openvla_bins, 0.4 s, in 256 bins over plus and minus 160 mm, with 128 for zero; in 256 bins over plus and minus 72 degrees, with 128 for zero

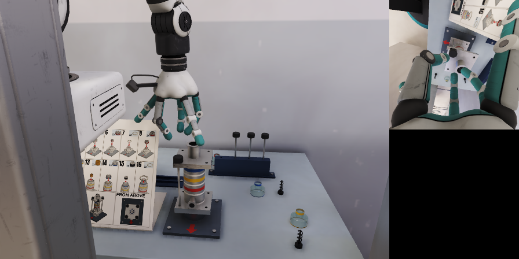R -42 2 722, 3 93 36, 70 -27 66, 35, tips 0 -29 148, 113 -36 129, 13 21 147, -13 19 146, -112 -37 130. Base. Camera 520, -1 -94 -34

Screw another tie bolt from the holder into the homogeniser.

159 98 168 126 114 125 68 128 128 128 128 128 128 128 129 128 127 129 128 128 128 128 128 128 128
